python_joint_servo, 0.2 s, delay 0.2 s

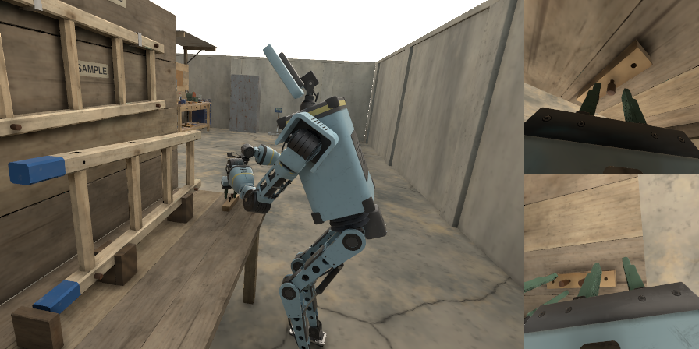R joints 61 36 -40 101 44 -80 25, 568 -213 101, 39 19 -90, 29 -95 -8, 38. L joints 57 -7 -43 85 18 -89 -2, 506 -80 65, 25 -29 -92, 77 64 0, 38. Torso joints 412. Base. Camera -149 1295 620, 32 -91 -27, -94 -34 6
right.servo_j([1.072, 0.629, -0.703, 1.770, 0.763, -1.396, 0.430])
right.gripper.move(0.038)
left.servo_j([0.990, -0.114, -0.758, 1.486, 0.314, -1.550, -0.037])
left.gripper.move(0.038)
torso.move(0.412)
base.move(0.000, 0.000, 0.000)

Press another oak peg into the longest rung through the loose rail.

left.servo_j([0.987, -0.117, -0.762, 1.461, 0.310, -1.523, -0.041])
